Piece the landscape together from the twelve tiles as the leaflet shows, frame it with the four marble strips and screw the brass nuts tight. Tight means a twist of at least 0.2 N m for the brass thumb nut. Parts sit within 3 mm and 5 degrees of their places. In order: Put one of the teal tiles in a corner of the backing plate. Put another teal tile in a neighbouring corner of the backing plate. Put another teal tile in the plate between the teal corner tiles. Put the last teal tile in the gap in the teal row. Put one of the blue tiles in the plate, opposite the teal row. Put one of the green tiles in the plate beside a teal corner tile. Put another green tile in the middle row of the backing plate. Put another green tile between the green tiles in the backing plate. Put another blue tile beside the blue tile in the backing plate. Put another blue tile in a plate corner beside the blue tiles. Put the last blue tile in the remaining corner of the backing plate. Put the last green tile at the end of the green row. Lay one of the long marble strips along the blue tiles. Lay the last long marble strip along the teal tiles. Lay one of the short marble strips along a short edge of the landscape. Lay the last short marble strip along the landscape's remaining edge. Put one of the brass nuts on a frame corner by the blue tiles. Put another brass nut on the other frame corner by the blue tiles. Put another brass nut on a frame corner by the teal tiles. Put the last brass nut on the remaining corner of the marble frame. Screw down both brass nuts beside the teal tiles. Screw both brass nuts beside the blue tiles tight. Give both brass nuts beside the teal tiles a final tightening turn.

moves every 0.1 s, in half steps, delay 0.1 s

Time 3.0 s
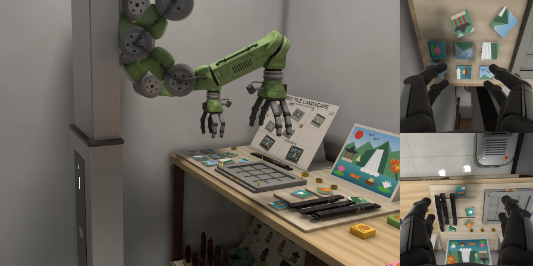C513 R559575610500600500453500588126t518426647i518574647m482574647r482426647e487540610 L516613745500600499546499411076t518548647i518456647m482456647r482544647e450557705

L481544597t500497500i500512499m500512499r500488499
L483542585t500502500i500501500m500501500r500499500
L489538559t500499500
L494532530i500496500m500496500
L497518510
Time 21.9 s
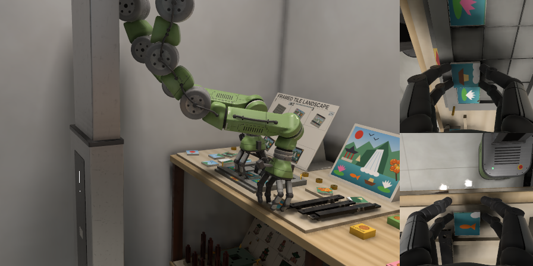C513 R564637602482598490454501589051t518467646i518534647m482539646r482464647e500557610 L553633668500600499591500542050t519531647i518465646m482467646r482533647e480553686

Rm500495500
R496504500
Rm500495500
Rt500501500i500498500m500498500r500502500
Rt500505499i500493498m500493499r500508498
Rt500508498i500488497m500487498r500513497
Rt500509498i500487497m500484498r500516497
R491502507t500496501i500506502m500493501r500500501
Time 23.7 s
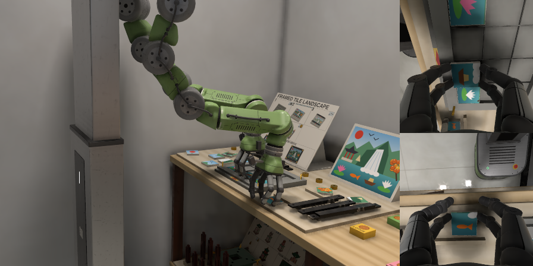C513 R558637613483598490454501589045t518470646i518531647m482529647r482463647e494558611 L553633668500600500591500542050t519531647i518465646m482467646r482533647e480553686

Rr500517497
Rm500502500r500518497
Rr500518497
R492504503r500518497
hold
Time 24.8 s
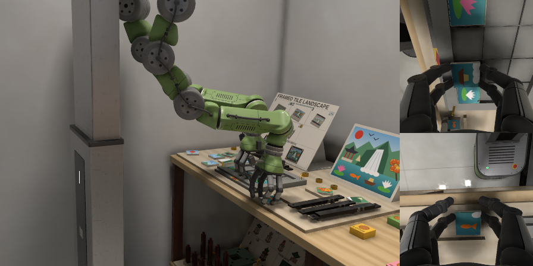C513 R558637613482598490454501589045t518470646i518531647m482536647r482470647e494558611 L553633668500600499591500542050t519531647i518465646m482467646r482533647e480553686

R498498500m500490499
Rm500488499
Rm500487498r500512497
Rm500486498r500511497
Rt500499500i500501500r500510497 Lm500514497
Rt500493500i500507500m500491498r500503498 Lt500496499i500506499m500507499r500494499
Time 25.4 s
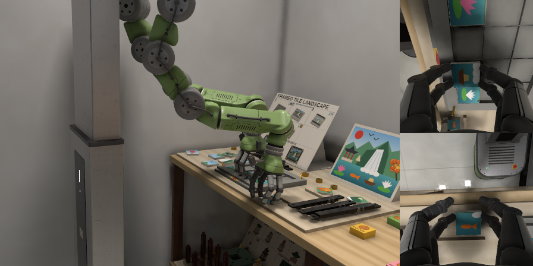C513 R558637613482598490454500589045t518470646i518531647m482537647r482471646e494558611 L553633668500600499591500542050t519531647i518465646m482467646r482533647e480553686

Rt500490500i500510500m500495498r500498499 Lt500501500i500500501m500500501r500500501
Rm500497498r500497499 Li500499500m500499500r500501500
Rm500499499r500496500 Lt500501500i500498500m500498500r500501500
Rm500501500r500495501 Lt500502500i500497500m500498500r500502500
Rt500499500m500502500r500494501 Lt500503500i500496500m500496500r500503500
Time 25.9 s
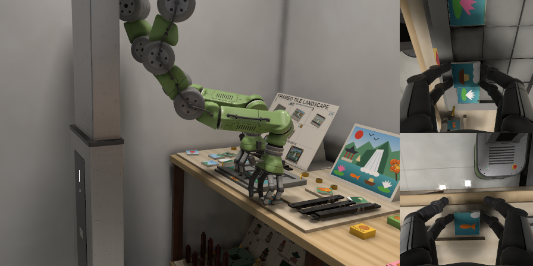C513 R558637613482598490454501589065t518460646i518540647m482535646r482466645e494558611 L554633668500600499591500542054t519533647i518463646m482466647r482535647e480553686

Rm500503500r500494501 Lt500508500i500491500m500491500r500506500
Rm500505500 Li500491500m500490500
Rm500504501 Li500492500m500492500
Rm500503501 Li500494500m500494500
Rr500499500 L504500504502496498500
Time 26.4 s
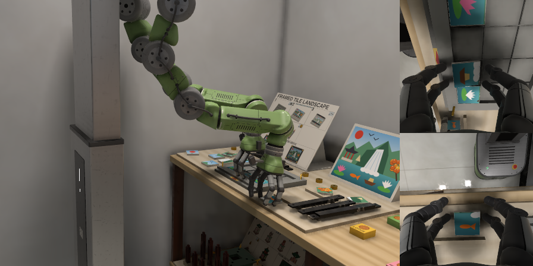C513 R558637613482598490454501589066t518459646i518541647m482540646r482460647e494558611 L554633668500600499591500542071t519541647i518455646m482457647r482541647e480553686

Rm500501500 L513498509502490498500i500498500m500498500
L519498513m500501500
L523498514500496500500i500503500m500503500
R496490502 L515486509i500506500m500505500
R494474504500500502500 L506464506i500506500m500506500
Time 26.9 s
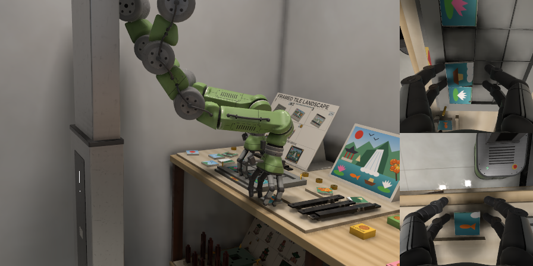C513 R558636613482598490454501589066t518459646i518541647m482541647r482459647e494558611 L558633671500600500588500547073t519541647i518452646m482453646r482541647e484551686

R504456506502500494500 L486448525500514498500i500507500m500507500
R521446512509502483500 L462448555500536498500m500507500
R531456512512504477500 L438462579500554500500m500502500
R533476513512504475500 L429480595502562500500
R523494508507504483500 L426494599502566500500m500499500
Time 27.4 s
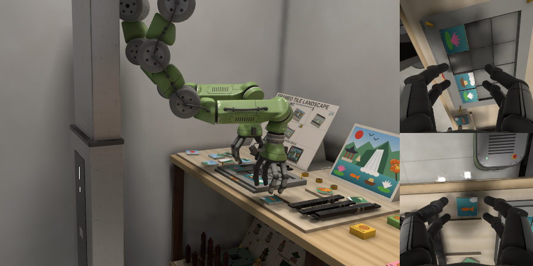C513 R563626616494600497456500590066t518459646i518541647m482541647r482459647e491557611 L550622683501600500598499520066t519541647i518459646m482460646r482541647e474555692

R510500503505502492500 L426498601502568502500
L426498599502568502500
R500498500 L426496599502568502500
L426496601502568502500
L426496601502568500500
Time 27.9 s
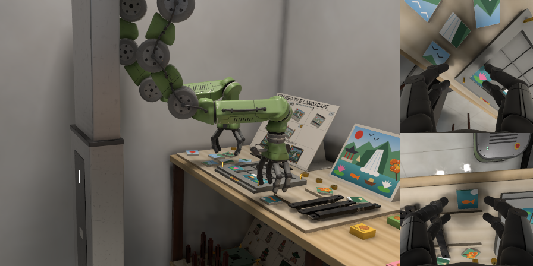C513 R566626617500600500457500590066t518459646i518541647m482541647r482459647e489558610 L531622710501600500591499459066t519541647i518459646m482460646r482541647e455560699

L424498598502568500500
L426498597502568502500
R498500500 L437496585502558502500
L451496566502544500500
L469498542502528500500
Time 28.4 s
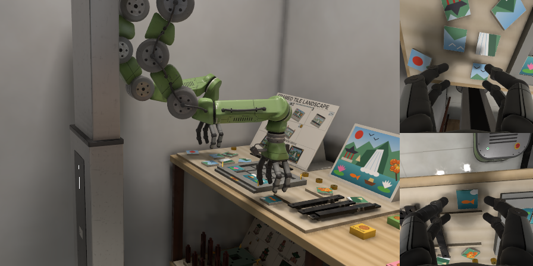C513 R566626617500600500457500590066t518459646i518541647m482541647r482459647e489558610 L513621734501600499555499416066t519541647i518459646m482460646r482541647e443559700

L485500517
L494500502502504502500
hold
L498498500
hold
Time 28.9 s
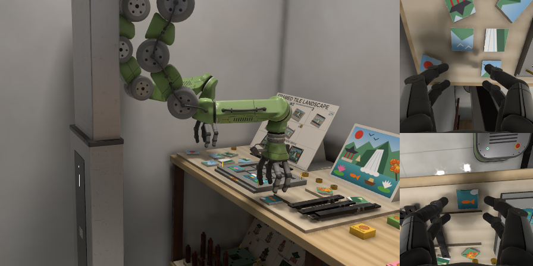C513 R566626617500600500457500590066t518459646i518541647m482541647r482459647e489558610 L510621737500600500547500412066t519541647i518459646m482460646r482541647e442559700

hold
hold
R496500500
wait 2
R498502500
R498516500
R498532502500498500500
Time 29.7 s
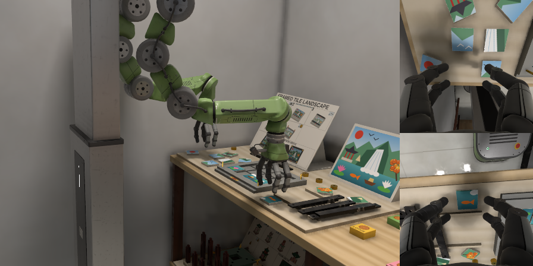C513 R566626617500600500457500590066t518459646i518541647m482541647r482459647e489558610 L510621737500600500547500412066t519541647i518459646m482460646r482541647e442559700

R498542502500496498500
R496546502
R498536500
R498524500
R498512500
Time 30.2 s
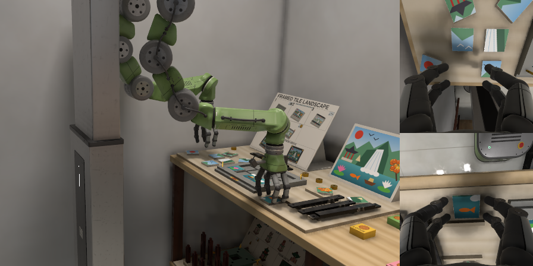C513 R566637617500600500455500589066t518459646i518541647m482541647r482459647e490560610 L510621737500600500547500412066t519541647i518459646m482460646r482541647e442559700

hold
R498502500
hold
Rt500503500i500497500m500497500r500503500
Rt500508500i500492500m500492500r500508500
Rt500512500i500488500m500488500r500512500
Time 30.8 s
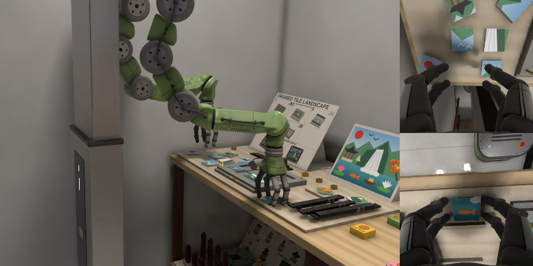C513 R565638617500600500455500589065t518460646i518541646m482541646r482459647e490560610 L510621737500600500547500412066t519541647i518459646m482460646r482541647e442559700

Rt500506500i500488500m500489500r500512500
Rt500501500i500495500m500499500r500505500
Rt500502500i500498500m500497500
Rt500507499i500493499m500492499r500508499
Rt500510498i500487498m500486497r500513497
R498500498t500510498i500485497m500484497r500514497 L500500494
R498480498 L506500474
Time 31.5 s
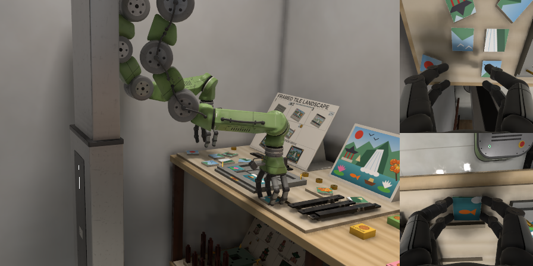C513 R565638617500600500455500590051t519469647i518536647m482534647r482467647e490560610 L510621737500600500547500412066t519541647i518459646m482460646r482541647e442559700

R498456502498496500500 L514502451500498500500
R495430516500476500500 L517508429
R487422533500450500500 L518512423500498498500
R482444553500426500500 L514518443500498498500
R479474565500408502500 L509522467
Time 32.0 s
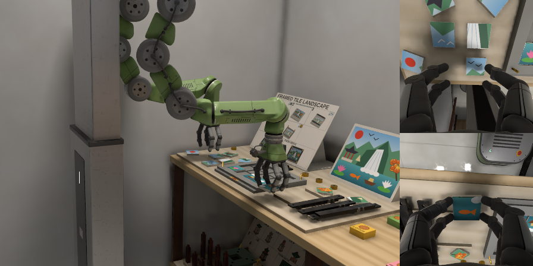C513 R565625621501600500440501580050t519469647i518535646m482533647r482467646e488558610 L514623724500600501548501412066t519541647i518459646m482460646r482541647e441560699

R481494571500402502500 L503518486
R481498571500400500500
R479498571500400500500
R479500569500400502500
R479498569502402502500 L496498500
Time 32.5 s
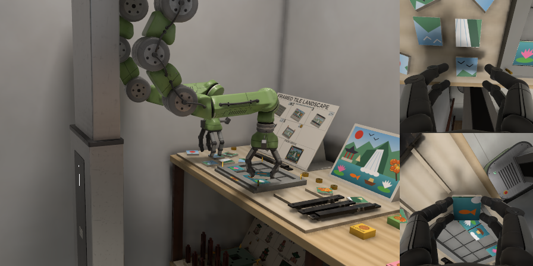C513 R559622639500600499400500504050t519469647i518535646m482533647r482467646e487556612 L516626720500600500548500413066t519541647i518459646m482460646r482541647e441560698

R479498569502402500500
R479498569502400500500
R481498569502400500500
R481498571502400500500
R479500569502402500500
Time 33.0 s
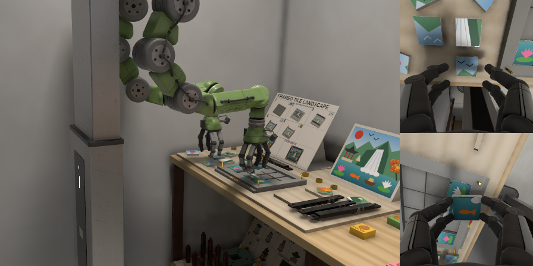C513 R554622658500600499437500422050t519469647i518535646m482533647r482467646e490554615 L515626720501600500548500413066t519541647i518459646m482460646r482541647e441560698

R479498569502402500500
R479500569500402500500e518484529 Le500502500
R481508567500406500500
R481518559502414502500
R489530537502444502500
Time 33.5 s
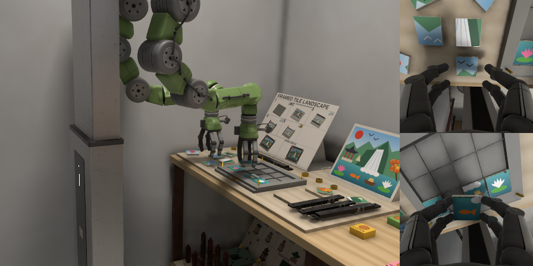C513 R549624676501600499523499403050t519469647i518535646m482533647r482467646e495551622 L515626720501600500548500413066t519541647i518459646m482460646r482541647e441561698

R495536514502476500500
R496524500
hold
hold
hold
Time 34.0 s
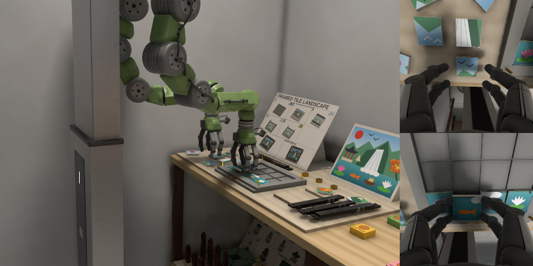C513 R547630681500600499547500412050t519469647i518535646m482533647r482467646e496552625 L515626720501600500548500413066t519541647i518459646m482460646r482541647e441561698

R498512506500498498500 L498516498
R497524512502496498500 L500534498500498502500
R497518510 L500546498
L500544498
R498498498500500500500 L496536498
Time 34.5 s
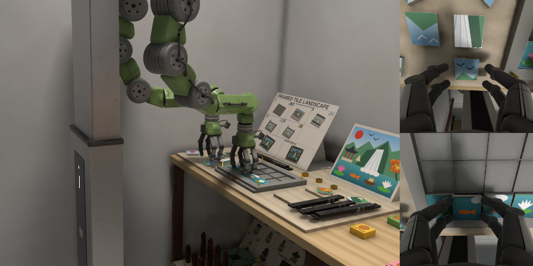C513 R547633683501600500549500413050t519469647i518535646m482533647r482467646e497553626 L515632720499600500549501413066t519541647i518459646m482460646r482541647e442562699

L498524498
L498514498
L498504498
Lr500501500
L498502500500500500500
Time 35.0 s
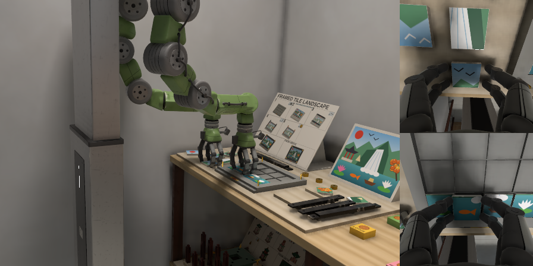C513 R547633683501600500549500413050t519469647i518535646m482533647r482467646e497553626 L515638719500600500549500413066t519541647i518459646m482460646r482540647e442562699

hold
Rt500507498i500490498m500489497r500510498 Lt500497500i500503500m500503500r500497500
Rt500502500i500496500m500496500r500503500 Lt500492500i500508500m500508500r500491500
Rt500499500i500501500m500501500r500499500 Lt500488500i500512500m500512500r500488500
Rt500499500i500501500m500501500r500499500 Lt500493500i500508500m500507500r500492500
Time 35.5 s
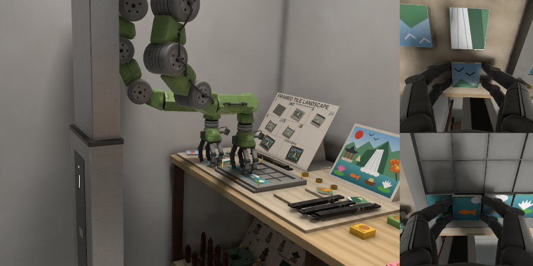C513 R547633683501600500549500413051t519468647i518535647m482534647r482467647e497553626 L515638719500600500549500413057t519536647i518463646m482463646r482539647e442562699

Rt500498500i500502500m500502500r500498500 Lt500497499i500505499m500505499r500494499
Rt500498500i500502500m500502500r500498500 Lt500494498i500510498m500510498r500492498
Rt500492500i500507500m500507500r500493500 Lt500491498i500513498m500513498r500488498
Ri500505500m500505500r500494500 Lm500513498r500489498
Ri500502500
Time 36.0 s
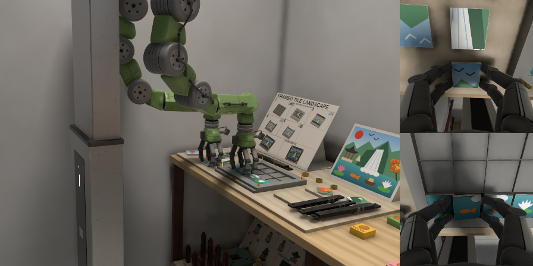C513 R547633683501600500549500413062t519462647i518540647m482539647r482462647e497553626 L515638719500600500549500413051t519533646i518466646m482467646r482533646e442562699

hold
R500500498
R505500488500502500500
R510500477500504500500
R512500471m500501500
R512496473 L498498498
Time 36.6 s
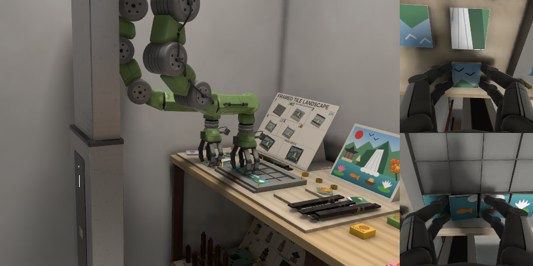C513 R548633681500600500548500412066t519459647i518541647m482540647r482459647e497553625 L515638719500600500549500413051t519533646i518466646m482467646r482533646e442562699

R507480483 L498472498
R507460490498504500500 L502440500
R525442484498524500500 L517410507
R548438472500546500500 L535394515
R573448459500566500500 L556396524
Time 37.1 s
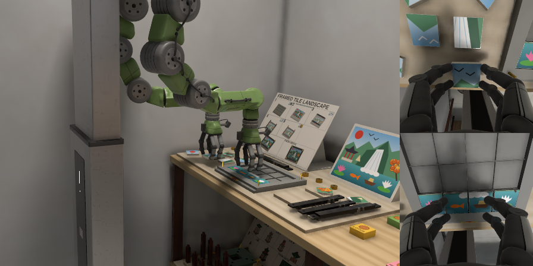C513 R552626676500600500541500409066t519459647i518541647m482541647r482459647e497552623 L517627720500600500549500413050t519533646i518467646m482467646r482533646e442561699

R588462451500580502500 L570408529
R596470445500586500500 L566426527
R596472445498586500500 L547446520
R592472445498584500500 L521470510
R590468445498584498500 L504488502
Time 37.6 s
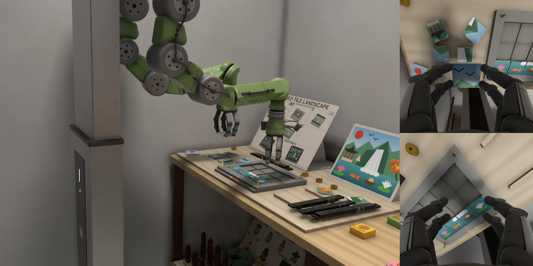C513 R576616663500600500471500404066t519459647i518541647m482541647r482459647e508548625 L532606727500600500549500413050t519533646i518467646m482467646r482533646e459554704

R590468445498584498500
R592470447500586498500
R592472447500584498500
R590472449498580498500
R573476459498566498500
